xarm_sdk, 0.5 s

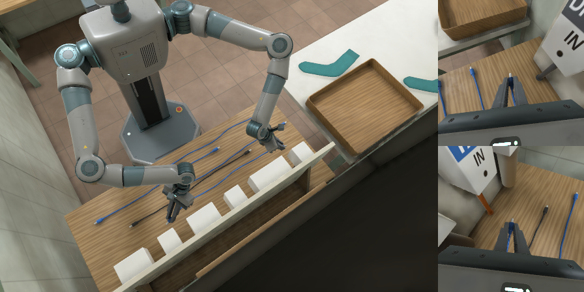R 721 -195 96, 31 -51 -80, -92 -39 -11, 14. L 685 420 95, 24 54 -81, 95 -28 10, 14. Base. Camera 989 -158 1396, -32 22 -92, 51 86 3
right.set_servo_cartesian([721.0, -195.5, 95.8, -172.5, -36.0, -71.4])
right.set_gripper_position(92)
left.set_servo_cartesian([685.1, 420.3, 95.2, 172.8, -35.7, 77.8])
left.set_gripper_position(95)
base.move(0.0, 0.0, 0.0)

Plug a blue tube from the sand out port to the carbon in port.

right.set_servo_cartesian([698.2, -174.5, 204.1, -172.1, -36.2, -59.5])
right.set_gripper_position(0)
left.set_servo_cartesian([666.1, 381.0, 203.0, 172.9, -36.0, 66.2])
left.set_gripper_position(0)
base.move(0.1, 0.1, 0.0)
